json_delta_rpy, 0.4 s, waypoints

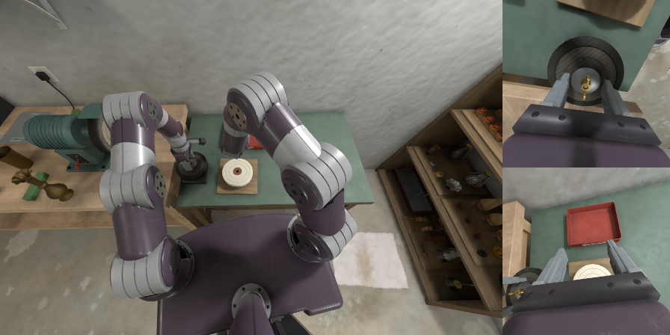R 519 -55 1032, 71 -14 -69, -19 -98 0, 75. L 505 178 926, -1 0 -100, -98 17 1, 60. Base. Camera 8 -12 1685, 47 -10 -87, -20 -98 0

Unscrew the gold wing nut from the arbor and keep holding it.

{"right": {"position": {"x": 0.2, "y": 0.0, "z": -0.1}}, "left": {"position": {"x": 0.0, "y": 0.3, "z": -0.1}, "rotation": {"roll": -0.1, "pitch": -0.4, "yaw": 0.0}, "grip": 0.00}, "base": {"forward": 0.2, "left": 0.0, "turn_left": 0.0}}
